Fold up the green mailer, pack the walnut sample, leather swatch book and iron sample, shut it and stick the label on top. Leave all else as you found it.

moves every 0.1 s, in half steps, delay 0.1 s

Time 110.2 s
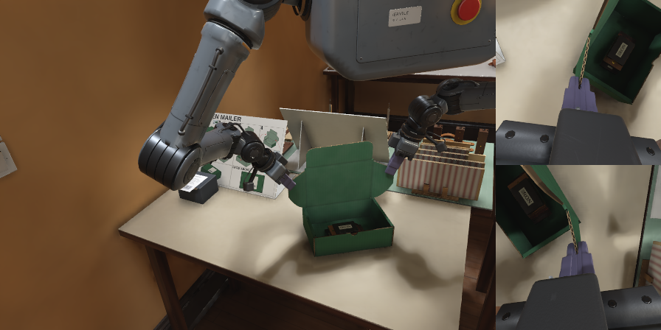C529 R594651494467593515533497594002e675575436 L517651487550581530549503413002e456573401

R491502482504536502500 L510502485504464497500e546496429
R491502482504534502500 L512502486504464497500
R489502481504534502500 L512502486505464498500
R488502483503536504500 L512502486505466498500
R487502485503536504500 L513502487504466496500
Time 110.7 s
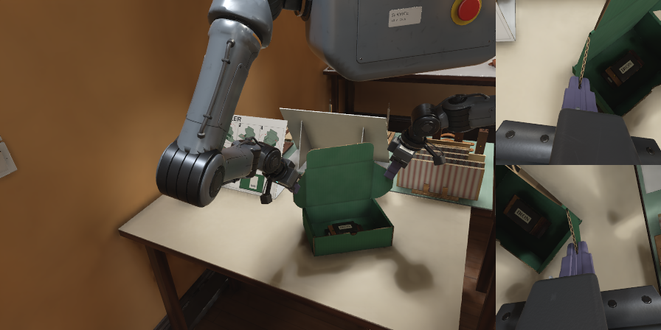C529 R592652489473592528563495578002e675574422 L520651483537579549575505434002e468572382

R487504487504534504500 L514502489504464496500
R487504487504534504500 L514502489506464496500
R485504486504534504500 L514502489504466496500
R485504486503536504500 L513502491504466496500
R484504488502536505500 L515502492504464496500
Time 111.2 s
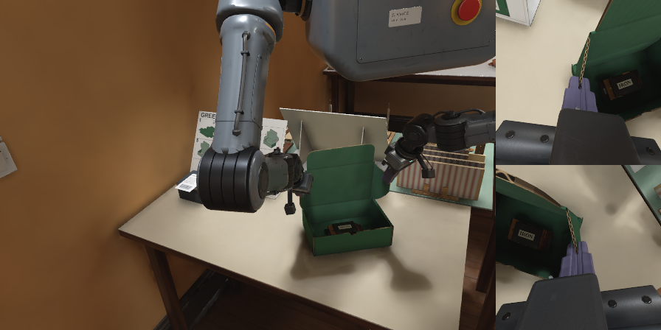C529 R589652485481590540585495552002e670576415 L524652480521576562593505463002e486569370

R485504490504534506500 L517502493504464496500
R485504490504534506500 L516502495504466496500
R484504492504534506500 L513502496504466496500
R484502492504534506500 L513502496504466496500
R484502492502536505500 L515502496504466496500
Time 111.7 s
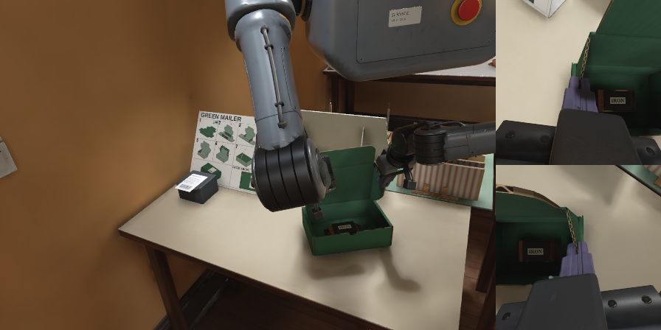C529 R585653482492588548598498521002e657581409 L528653478501572569600502496002e507567365

R486504493504532506500 L513502496505468494500
R491512487515520505500 L508510488515480496500
R499518479527508504500 L505516480527492500500
R502524474532500503500 L502522474532498503500
R502528474534500504500 L502526474534500504500
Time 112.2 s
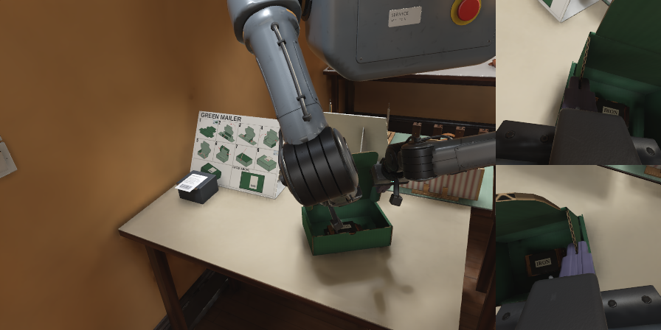C529 R582656479498579561600502501002e647581402 L531656475489561579599498515002e518565365

R504530475536500504500 L501528476537500503500
R503532477534500504500 L500528478535500502500
R504534479534500504500 L501528480534498504500
R503534481534500504500 L501530485534498504500
R503534486532500503500 L500530487532500503500
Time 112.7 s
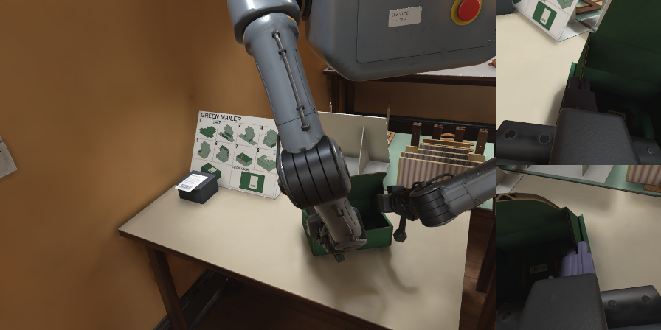C529 R583664473495553585600504503002e644581400 L531664469488529595599496514002e517571371

R499530488530500504500 L499526488530500502500
R500520491516500504500 L500514496518498500500
R500508496504500502500 L500504500
hold
hold
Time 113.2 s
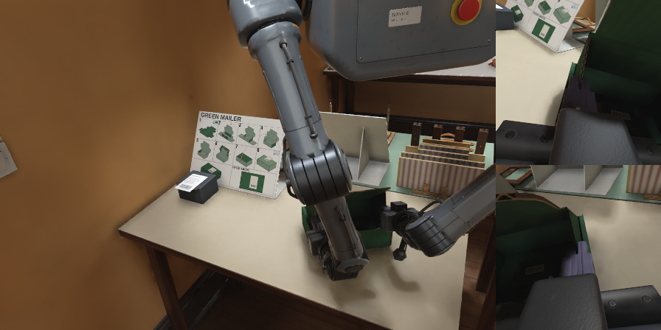C529 R583669471495537593600505504002e632584401 L531668467488512598599495513002e521579383

R500500500500500500500
hold
hold
hold
R500500500500500500500
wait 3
R500500500500500500520
hold
hold
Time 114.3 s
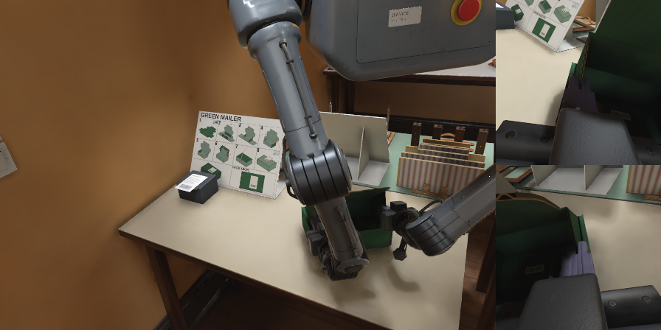C529 R583668471495538592600504504002e632584401 L531668467488513598599494513002e521579383

hold
L502498501502500501500
hold
hold
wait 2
R502496487501500503500
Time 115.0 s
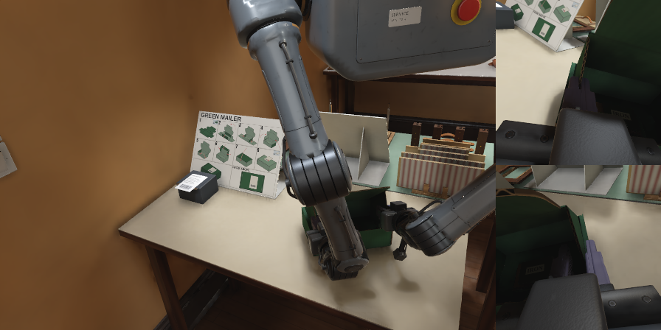C529 R583669471495538592600504504022e632584401 L531668467488513598599494513002e521578383

R503490468
R503476448500498496500
R502460438497492487504
R501452445496486480500
R500450460497482474506
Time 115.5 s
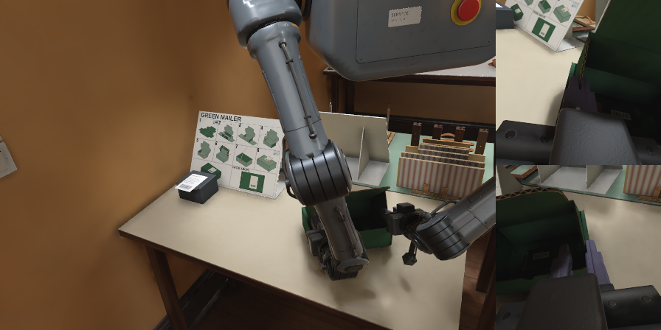C529 R583662459493540592600499508022e636580395 L531668467488513598599495513002e521578383

R498450468497480470500
R499450470495480469509e545472478
R497452474495480469500
R495456479497480470500
R489460490497478470500
